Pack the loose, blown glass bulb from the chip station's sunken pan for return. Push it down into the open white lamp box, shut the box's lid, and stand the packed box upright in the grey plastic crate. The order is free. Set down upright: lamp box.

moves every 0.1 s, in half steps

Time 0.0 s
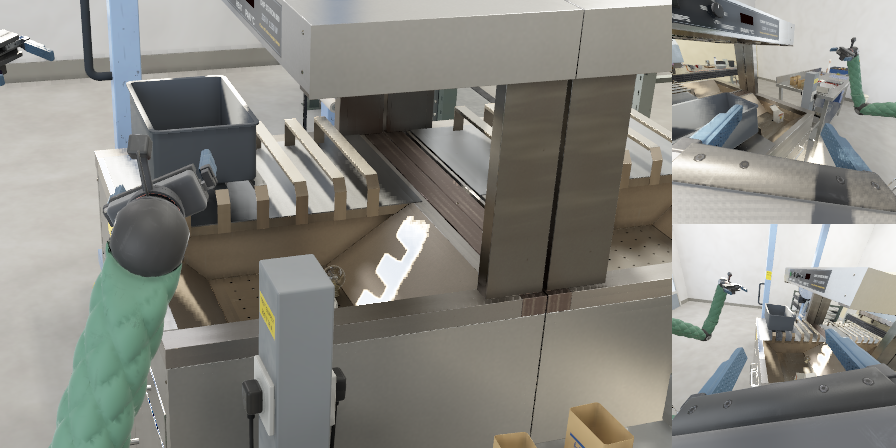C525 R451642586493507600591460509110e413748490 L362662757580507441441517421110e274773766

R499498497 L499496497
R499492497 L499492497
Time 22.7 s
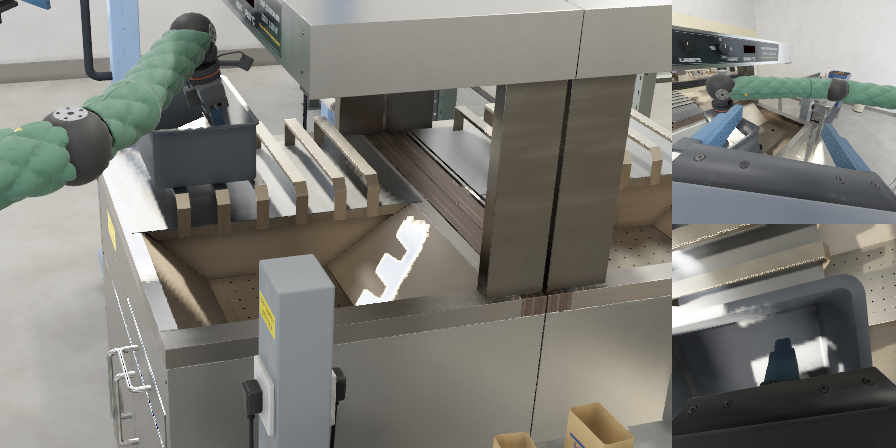C525 R452700768524597508532500405000e407654640 L362638757581507441441517421110e274748766

hold
R492488494
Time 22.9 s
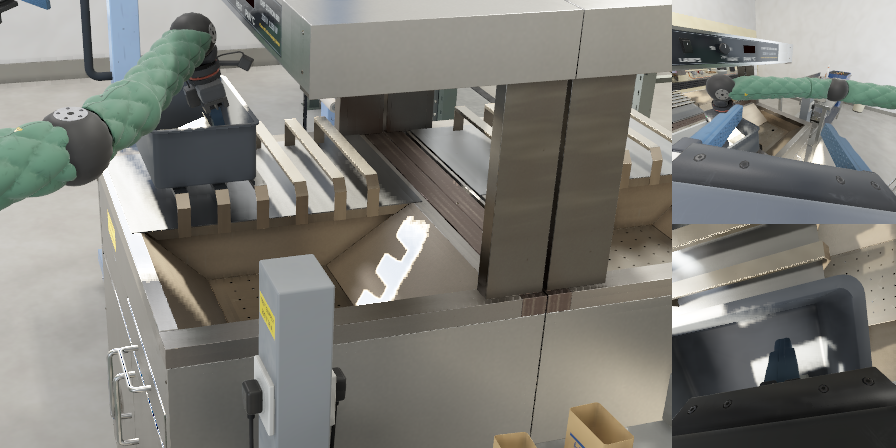C525 R452700768524597508532500405000e407654640 L362638757580507441441517421110e274748766

R484480491
R481472489
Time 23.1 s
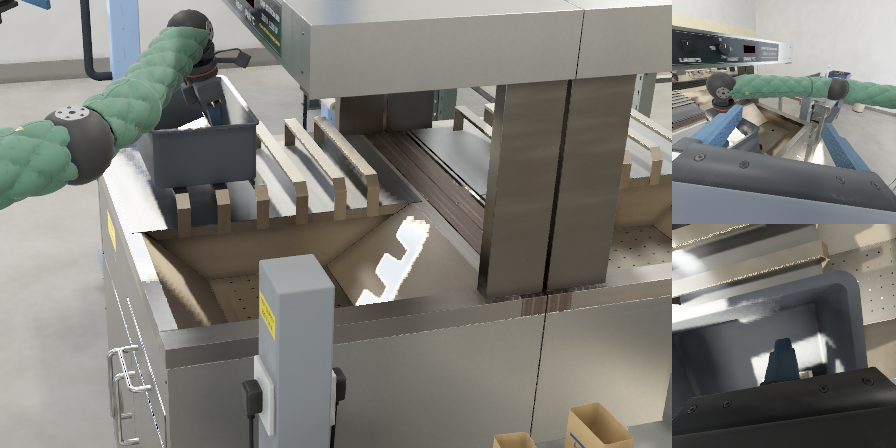C525 R450698767524597508532500405000e407654639 L362638757580507441441517421110e274748766

R481468489
R482466492
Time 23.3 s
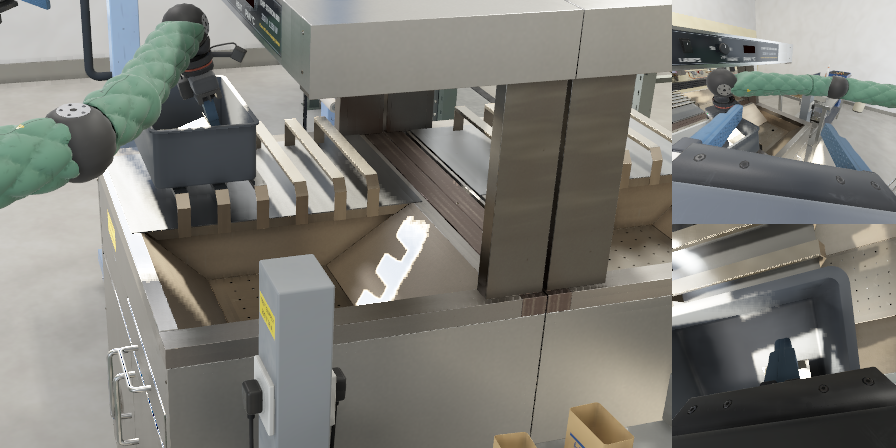C525 R448694767524597508532500405000e408652638 L362637757581507441441517421110e274748766

R482468492
R480468491
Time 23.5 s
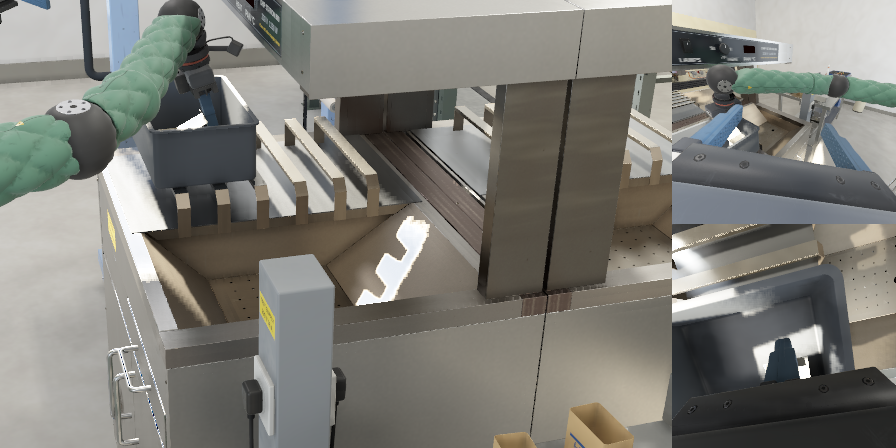C525 R447692766524597508532500405000e409650637 L362637757581507441441517421110e274748766

R479466489
R473466486
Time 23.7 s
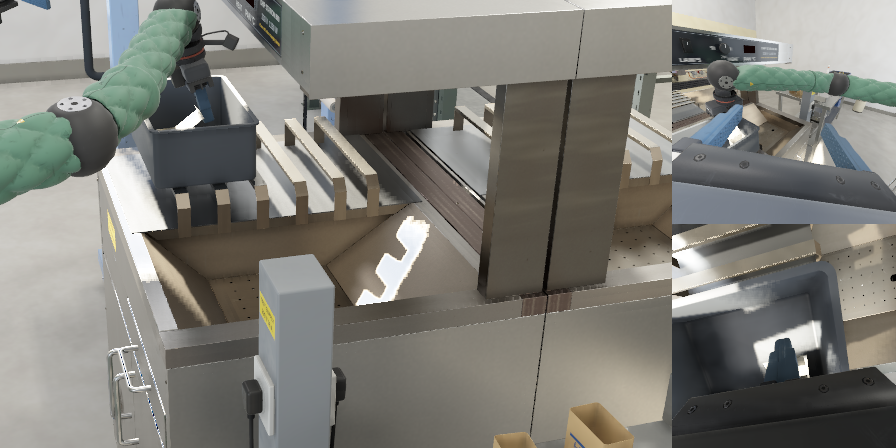C525 R445688765524597508532500405000e410649636 L362638757580507441441517421110e274748766

R467466486
R461470485
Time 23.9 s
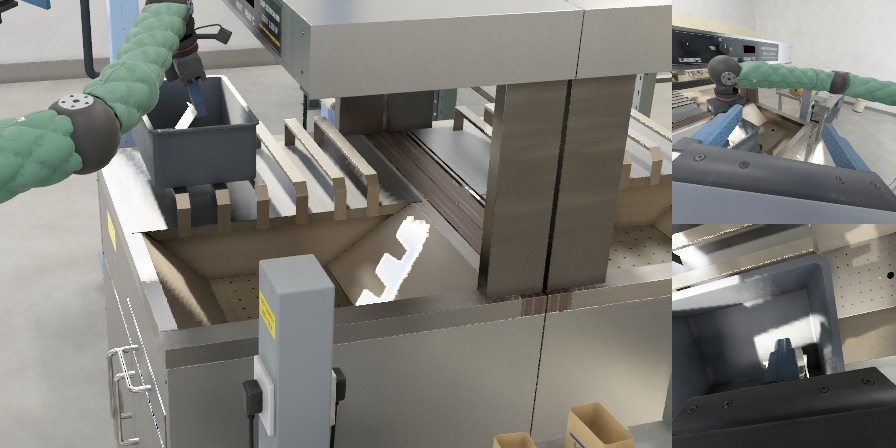C525 R441685764524597508532500405000e411647634 L362637757580507441441517421110e274748766

R459476484
R455484483
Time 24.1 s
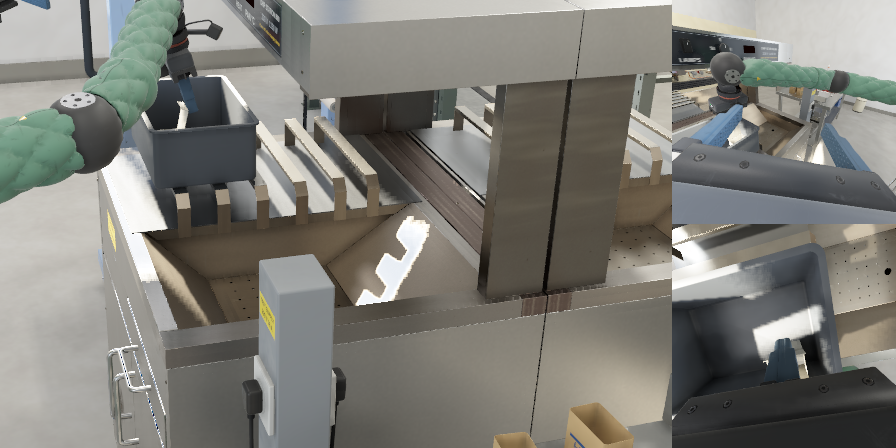C525 R437683763524597508532500405000e412646632 L362637757580507441441517421110e274748766

R453492482
R455504483
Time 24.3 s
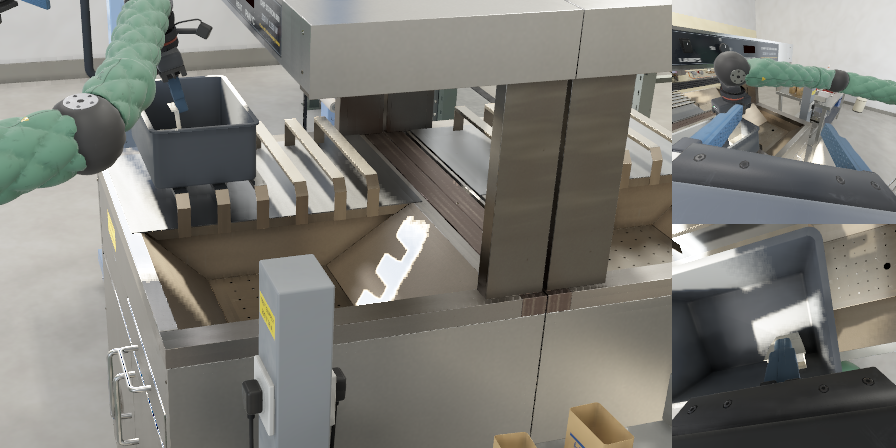C525 R432683761525597508532500405000e413646631 L362637757580507441441517421110e274748766

R455518483
R463530484
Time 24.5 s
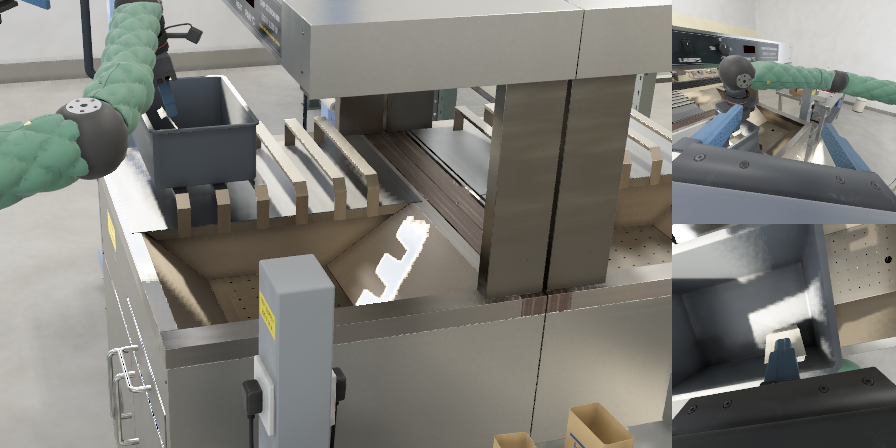C525 R428686760524597508532500405000e415647629 L362637757580507441441517421110e274748766

R471538487
R482536492
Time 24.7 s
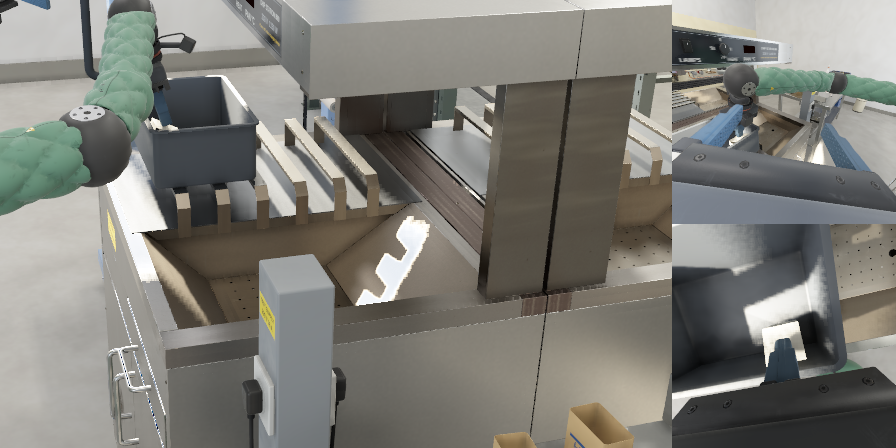C525 R425690759524597508532500405000e416649628 L362637757580507441441517421110e274748766

R492526494e493532512
R497514497
